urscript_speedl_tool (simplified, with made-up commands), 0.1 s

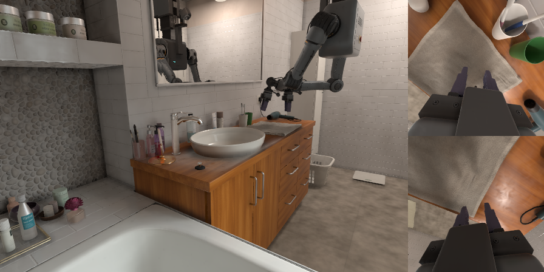R 658 239 1841, 0 100 0, 0 0 100, 39. L 450 219 1790, -26 97 0, 0 0 100, 39. Base. Camera 544, -1 23 97, 100 3 0

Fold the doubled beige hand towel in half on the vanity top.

right: speedl(in_tool([-0.001, 0.007, -0.001, 0.00, 0.00, 0.00]), a=5)
right: rq_move(150)
left: speedl(in_tool([0.000, 0.000, 0.000, 0.00, 0.00, 0.00]), a=5)
left: rq_move(150)
set_base([0.025, 0.109, -0.39])
